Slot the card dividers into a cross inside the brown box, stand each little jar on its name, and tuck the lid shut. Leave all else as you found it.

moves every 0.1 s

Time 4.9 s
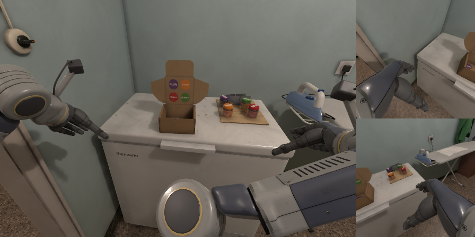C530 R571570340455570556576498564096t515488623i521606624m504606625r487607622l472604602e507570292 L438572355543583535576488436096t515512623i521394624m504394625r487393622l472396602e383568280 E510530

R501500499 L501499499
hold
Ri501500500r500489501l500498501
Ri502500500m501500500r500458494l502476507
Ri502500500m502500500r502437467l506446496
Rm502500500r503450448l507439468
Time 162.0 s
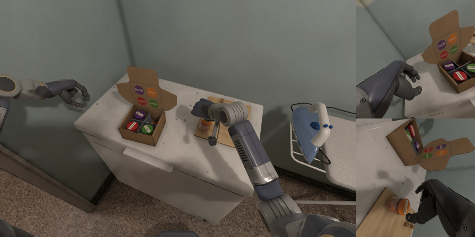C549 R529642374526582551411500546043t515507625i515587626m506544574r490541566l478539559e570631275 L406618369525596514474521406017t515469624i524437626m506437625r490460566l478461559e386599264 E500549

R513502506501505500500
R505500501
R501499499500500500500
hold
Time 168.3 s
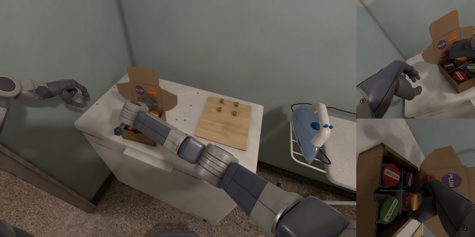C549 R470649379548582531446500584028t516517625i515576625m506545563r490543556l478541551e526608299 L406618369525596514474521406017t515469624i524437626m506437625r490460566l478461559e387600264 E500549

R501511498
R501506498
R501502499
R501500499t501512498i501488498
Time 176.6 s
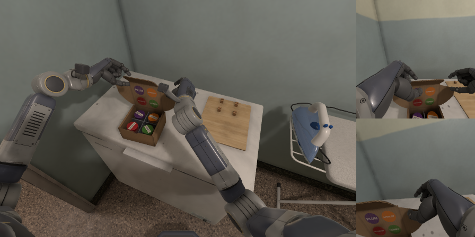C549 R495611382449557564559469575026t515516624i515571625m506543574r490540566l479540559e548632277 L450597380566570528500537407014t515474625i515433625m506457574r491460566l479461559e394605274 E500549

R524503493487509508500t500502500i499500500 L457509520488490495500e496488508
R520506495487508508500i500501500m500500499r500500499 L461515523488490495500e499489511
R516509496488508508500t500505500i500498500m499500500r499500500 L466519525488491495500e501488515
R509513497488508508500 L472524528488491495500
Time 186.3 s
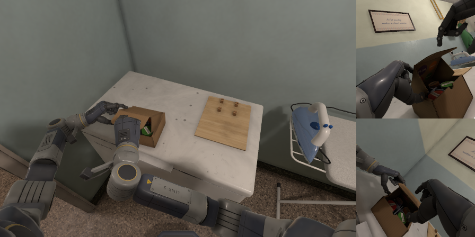C549 R455623340497576565476436573040t515509625i515584626m507544574r490540566l479539559e535631274 L439639370580554526459581458038t517487624i515412625m507456573r490460565l478461559e409617278 E500549

R482503504499502494500 L502502499
R492501502
hold
hold
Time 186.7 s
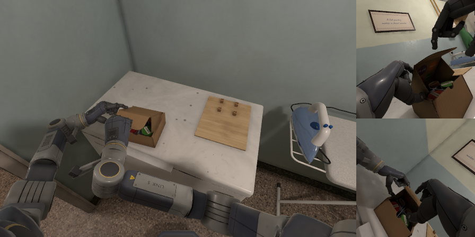C549 R450624341502577564474438574040t515509625i515584626m507544574r490540566l479539559e530628277 L439639370580554526459581458037t517487624i515412625m507456573r490460565l478461559e409617278 E500549

hold
hold
hold
R501504500500499499500
R501509500
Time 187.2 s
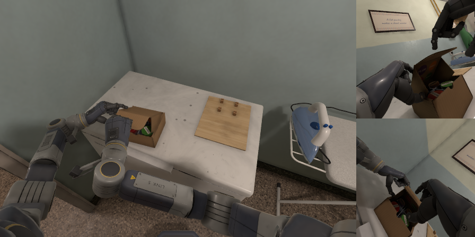C549 R450625342502577564473439574040t515509625i515584626m507544574r490540566l479539559e530628276 L439639370580554526459581458037t517487624i515412625m507456573r490460565l478461559e409617278 E500549

R502514500501500500500
R502518500503500501500
R502520501504500501500
R502521503503500501500
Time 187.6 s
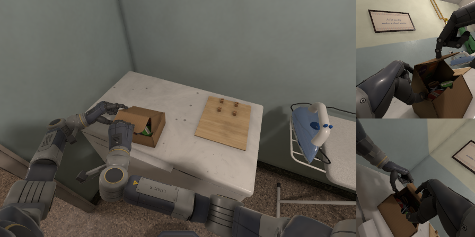C549 R450632342502574567473436572040t515509625i516584626m507544574r490540566l479539559e533630275 L439639370580554526459581458037t517486624i515413625m507456573r490460565l478461559e409617279 E500549

R503519506503500501500i499500500 L502501500i500502500r500500499l501500499
R504518509504500501500 Li500501500
R505517512504500501500e506500503 Lt499502500i500502500
R505516513503500502500 Li500503500
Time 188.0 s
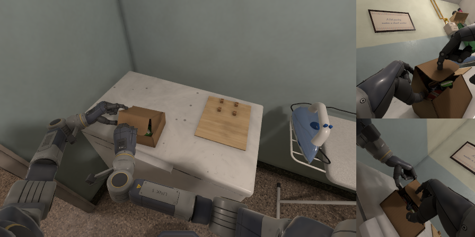C549 R451640346500570571474431568040t515509625i515584625m507544574r490540566l479539559e535631274 L439639370580554526459581458035t516486624i515414625m507456573r490460564l479461558e409617279 E500549

R505512512502500502500 Lr500500501
R504508509502500501500 Lt499504500
R503503505
Ll500500501
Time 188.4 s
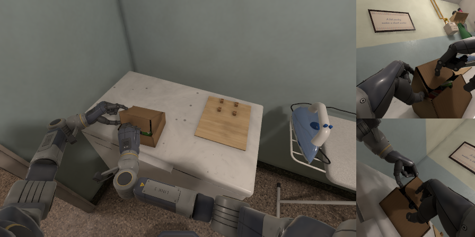C549 R452644350499568573475429565040t515509625i515584626m507544574r490540566l479539559e537631275 L439639370580554526459581458034t516485624i515417625m507456573r490460565l479461558e409617279 E500549

hold
Lt499504501
R501500500 L501500499499499501500
R501501500 L501500498497498503500
R501503500 L502501497494496505500e494503487
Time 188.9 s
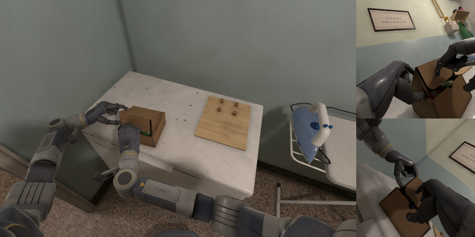C549 R452644350499568573475429566040t515509625i515584626m507544574r490540566l479539559e536631275 L439639370579556526458579456034t516485624i515416625m507456573r490460565l479461559e409618277 E500549

R501506499 L502502496491495507500t499501500i500502500
R501507498 L502502495488493509500
R501508498 L502502495487493511500t500502500
R501508498i500501499 L502502496487493511500
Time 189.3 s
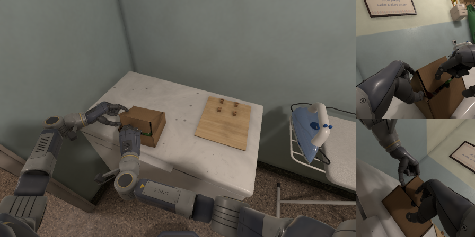C549 R452647349499568573475429566040t515509625i515584626m507544574r490540566l479539559e537631274 L439641368569569522454565440032t515483624i515417625m507456573r490460565l479461559e405619269 E500549

R500510497499501500500 L502503497487494510500
R500511497 L502503497487495510500
R500507497i500501500 L501502497486496511500e484487500
R500503496 L501501498486497510500
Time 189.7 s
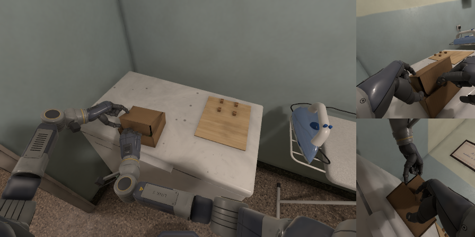C549 R452651348500568573476429566040t515509625i515584625m507544574r490540566l479539559e536631274 L438641367557582512451545426034t515485624i515415625m507456573r490460565l479461559e400616267 E500549

R499499490 L501502499489501509500t500506500i500501500m500500502r500500501l500500501
R499495485 L501504501494507507500
R506491483i500500501 L499505503498512505500
R516488482 L498502503501515503500i499501501
